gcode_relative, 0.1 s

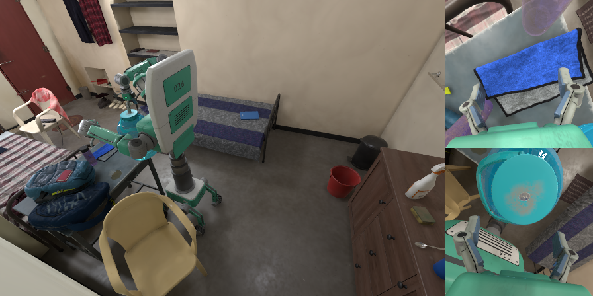R 307 4 1156, 0 -1 -100, 42 -91 1, 116. L 710 152 819, 26 -5 -96, -19 -98 0, 116. Base. Camera -871 878 1867, 35 -67 -66, -90 -43 -4

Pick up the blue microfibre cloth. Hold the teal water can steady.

G4 P0
